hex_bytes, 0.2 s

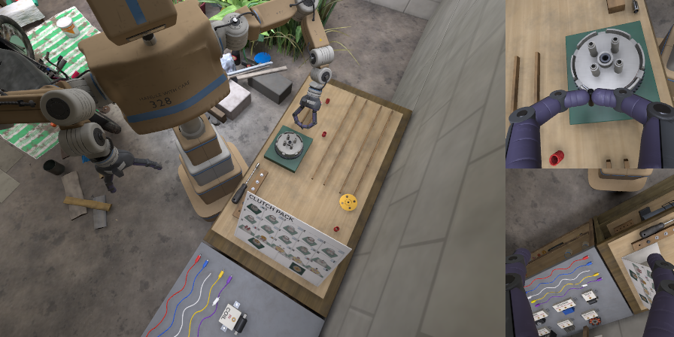R -382 687 263, 0 100 0, 88 0 48, 126, tips 0 -74 146, 0 74 147. L 186 975 607, -27 74 -61, -81 16 56, 1, tips 0 10 130, 0 -8 130. Base. Camera 1961, -4 92 39, 100 4 0

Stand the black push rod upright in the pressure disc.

80080080080080080000080080080080080080092C8598EC7B8A126DEFFF800800800800800800800800800
